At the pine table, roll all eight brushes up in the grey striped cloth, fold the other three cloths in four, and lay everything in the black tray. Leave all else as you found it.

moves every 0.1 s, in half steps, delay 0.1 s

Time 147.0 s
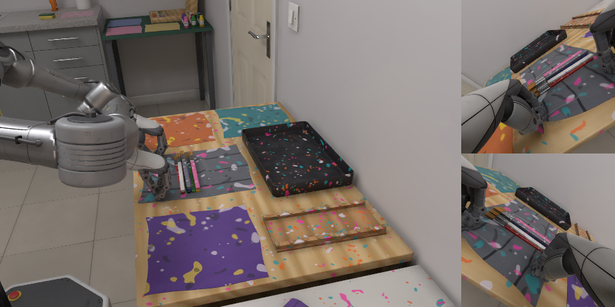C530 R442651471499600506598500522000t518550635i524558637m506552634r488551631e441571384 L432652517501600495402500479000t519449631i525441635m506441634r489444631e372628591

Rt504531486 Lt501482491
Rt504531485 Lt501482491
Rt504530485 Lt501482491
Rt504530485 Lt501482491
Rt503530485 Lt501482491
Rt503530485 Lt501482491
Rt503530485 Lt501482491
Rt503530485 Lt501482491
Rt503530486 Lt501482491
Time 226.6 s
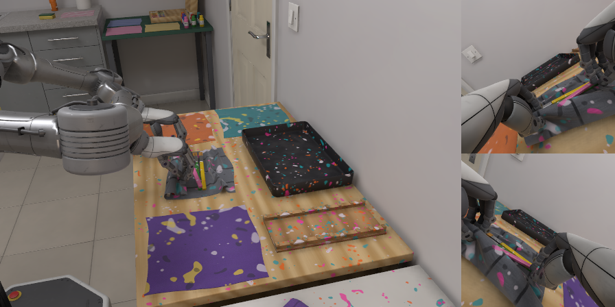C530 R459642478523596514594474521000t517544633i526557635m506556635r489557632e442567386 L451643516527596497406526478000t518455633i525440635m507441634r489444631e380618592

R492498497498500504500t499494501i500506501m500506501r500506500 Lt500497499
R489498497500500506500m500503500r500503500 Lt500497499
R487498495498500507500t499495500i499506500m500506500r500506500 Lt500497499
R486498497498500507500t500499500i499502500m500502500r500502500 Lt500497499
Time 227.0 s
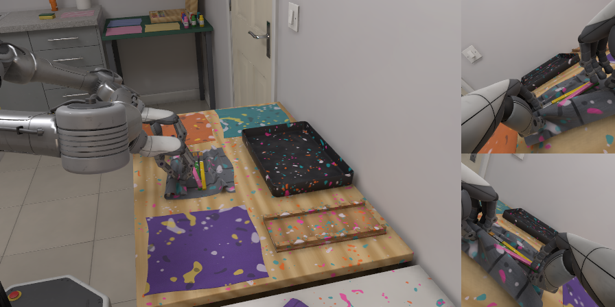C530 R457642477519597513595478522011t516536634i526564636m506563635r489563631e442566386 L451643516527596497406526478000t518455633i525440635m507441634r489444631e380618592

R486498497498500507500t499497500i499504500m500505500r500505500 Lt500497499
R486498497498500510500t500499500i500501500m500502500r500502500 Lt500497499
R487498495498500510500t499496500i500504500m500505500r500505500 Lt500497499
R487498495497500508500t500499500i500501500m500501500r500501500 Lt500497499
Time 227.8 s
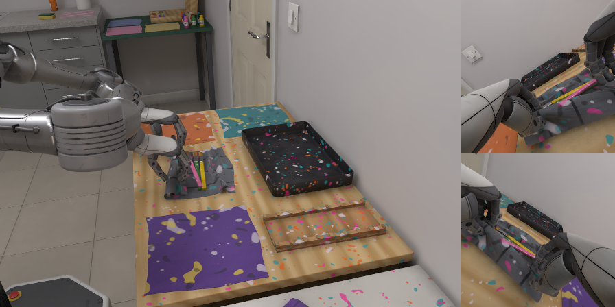C530 R453641476509599511597488521023t515531634i525570636m506570635r489570631e441564385 L451643516527596497406526478000t518455633i525440635m507441634r489444631e380618592

R494504500t498490500i500510500m500510500r500510500 Lt500497499
R496512501t498489500i500511500m500511500r500511500 Lt500497499
R497518500 Lt500497499
R499522499 Lt500497499
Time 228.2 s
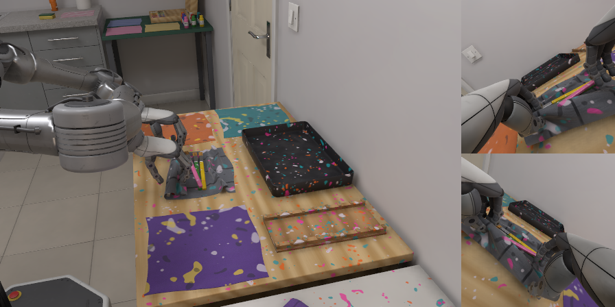C530 R452643476509599510597489522045t514521634i525581636m506582635r489582632e441565385 L451643516527596497406526478000t518455633i525440635m507441634r489444631e380618592

R497520497 Lt500497499
R497516500 Lt500497499
Lt500497499
Lt500497499
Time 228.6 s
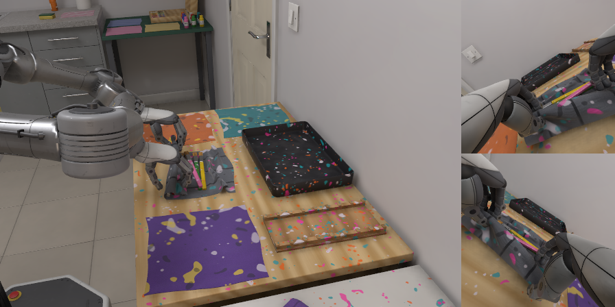C530 R452647476509599510597489522050t513518634i525584636m506584635r489584631e442568386 L451643516527596497406526478000t518455633i525440635m507441634r489444631e380618592

L499498501t500497499
R499500499 Lt500497499
Ri500499499 Lt500497499
Lt500497499
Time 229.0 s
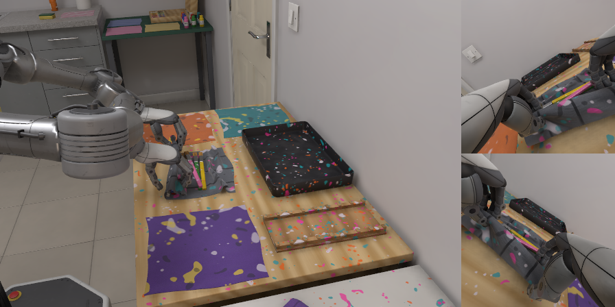C530 R452647476509599510597489522050t513518634i525584636m506584635r489584631e442568386 L451643516527596497406526478000t518455633i525440635m507441634r489444631e379618593

Rt500502500i500498500m500498500r500498500 Lt500497499
R500498500501500501500t500504500i500499500m500499500r500495500 Lt500497499
R500498500500500503500t501508499i500496500m500498499r500494500 Lt500497499
R500500500t500502500i500498500m500498500r500498500 Lt500497499
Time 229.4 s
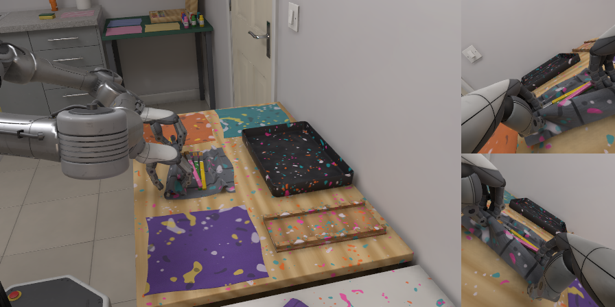C530 R452647476508599511597490522046t514520634i525583635m506583635r489581632e441568385 L451643516527596497406526478000t518455633i525440635m507441634r489444631e379618593

R501500501t500503500i500495500m500495500r500498500 Lt500497499
Rt500502500r500497500 Lt500497499
R501498499500500503500t501504500i500496500m500495500r500496500 Lt500497499
R501498499t501504500i500496500m500495500r500496500 Lt500497499
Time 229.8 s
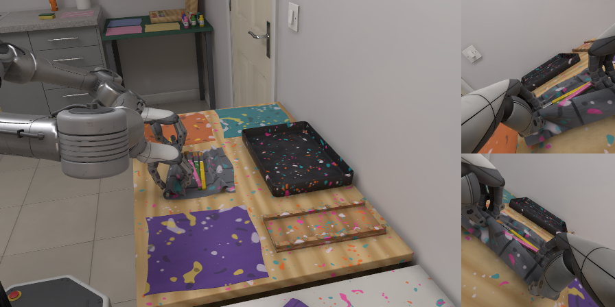C530 R452647476507599510597491522038t514525634i525579635m506578635r489578631e441568386 L451643516527596497406526478000t518455633i525440635m507441634r489444631e379618593

R503500500i500496500m500495500r500496500 Lt500497499
Rt500503500i500496500m500495500r500496500 Lt500497499
R500500500499500501500t501503500i500496500m500496500r500496500 Lt500497499
R500498500500500503500t501504500i500496500m500496500r500496500 Lt500497499
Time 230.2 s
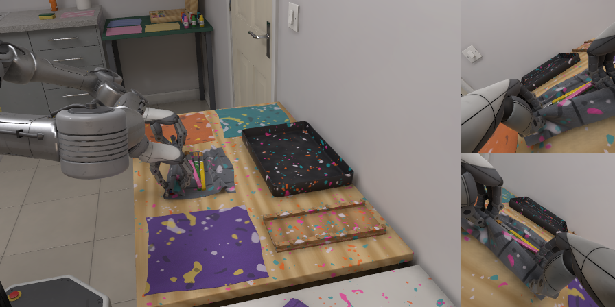C530 R453647476506599510597492522029t515528634i525575635m506572635r489573631e441568385 L451643516527596497406526478000t518455633i525440635m507441634r489444631e379618593

R501500501i500495500m500496500r500496500 Lt500497499
R503500500t501504500i500495500m501500500r500496500 Lt500496499
R501500499499500501500t501504500i500495500m500501500r500496500 Lt500496499i499504499
R500502500t500502500i500498500m500499500r500496500 Lt500496499m500501500
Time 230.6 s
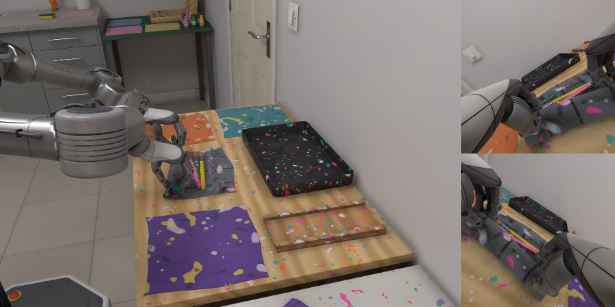C530 R454647476505599510597493522024t515531634i525572636m507570636r489568631e441567385 L451643516527596497406526479000t518455633i525440635m507441634r489444631e379618593

R500502500500500503500t501507498i499495499m500496499 Lt500497499i499503499
R500502500t501508498m500495499r500498500 Lt500497499
R501502499t501507498 Lt500496499
R501504499499500501500t500505499r500499500 Lt500496499
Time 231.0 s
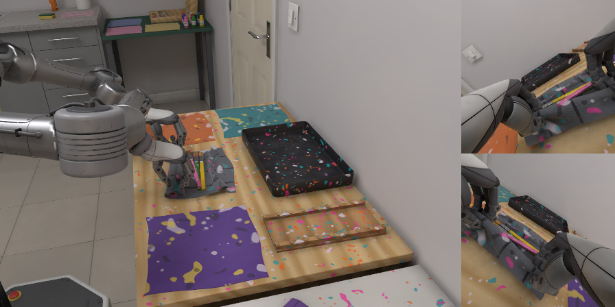C530 R454647476504599510597494521018t516535633i525570636m507567635r489564632e441567385 L451643516527596497406526478000t518456633i524440635m507442634r489444631e379618593

R500504500t500505499i500495499m500498500 Lt500496499
R500504500t500505499m500497500r500499500 Lt500497499r500501500
Rt500505498i500494498m500497499 Lt500497499
Rt500505498m500497499r500499500 Lt500497499
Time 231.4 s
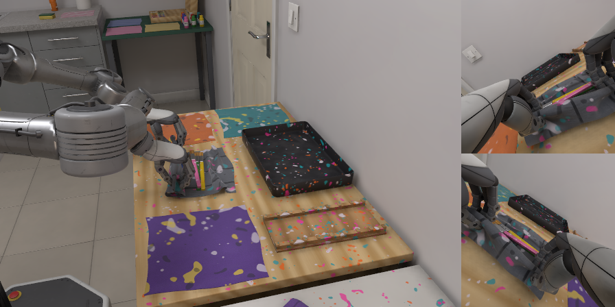C530 R455647476503599510598495521011t517539633i525567635m507566635r489563631e441567385 L451643516527596497406526478000t518455633i524440635m507442634r489445632e379618593

Rt499500500i500497499r500499500 Lt500496499
Rt499499501r500499500 Lt500496499
Rt499499501i500499500 Lt500496499
Rt499499501 Lt500496499i500504499
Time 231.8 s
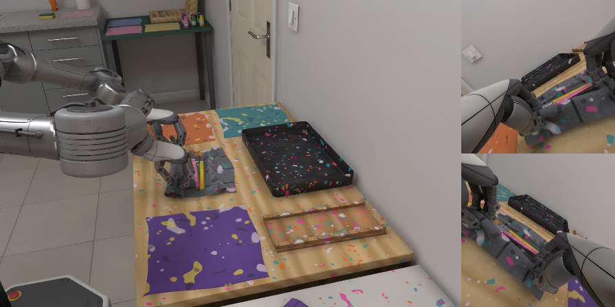C530 R455647476503599510598495521007t517541632i525565634m507563634r489562631e441567385 L451643516527596497406526478000t518455633i524440635m507442634r489445631e379618593

Rr500499500 Lt500496499
Rt499499500 Lt500496499
Rt499500500i500498500 Lt500496499
Rt499499500 Lm500501500
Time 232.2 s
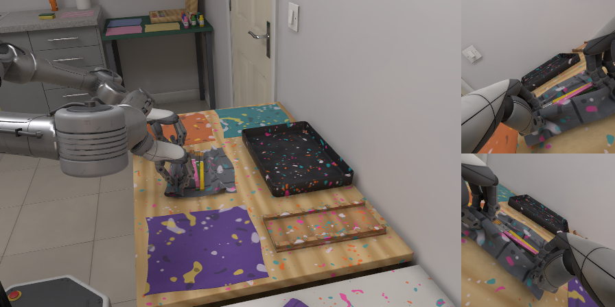C530 R455647476503599510598495521006t517542632i525565634m507563634r489561631e441567385 L451643516527596497406526478000t518455633i525440635m507442634r489445631e379618593

Rt499499500 Lr500501500
Rt499499501 Lt500496498
Li499505499
Lt500495499
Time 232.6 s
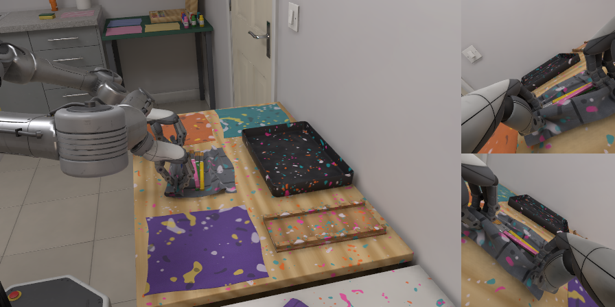C530 R455647476503599510598495521006t517542632i525565634m507563634r489561631e441567385 L451643516527596497406526478000t518456633i525440635m507443634r489446631e379618593

R497502500t499500500m500499501r500499500 Lt500495499
Rt499500500i499498500 Lt500495499i499504498
Rt499500500i499497500 Lt500495498i499505498m500501500r500501500
Rt499501500m500499500r500499500 Lt500495498
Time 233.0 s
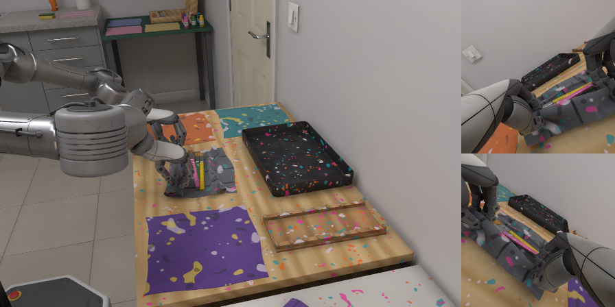C530 R455647477503599510598495521006t517542632i525565635m507563635r489560631e441567385 L451643516527596497406526478000t518456634i525440636m507443634r489446631e379618593

Rt499501500m500498500
Rr500499500 Lt500495499
Rt500502499i500497499r500499500
Rt500502499m500498499r500499500
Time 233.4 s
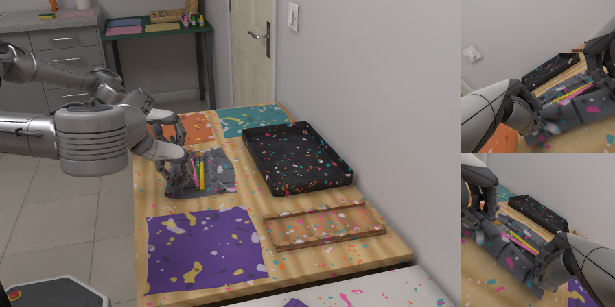C530 R455647477503599510598495521005t517542633i524564635m507562635r489559631e441567385 L451643516527596497406526478000t518456634i525440635m507443635r489447631e379618593

Rr500499500 Lt500494498
Rt500502500 Lt500494498m500501500
Rt499501500 Lt500494498
Rt499501500 Lt500494498
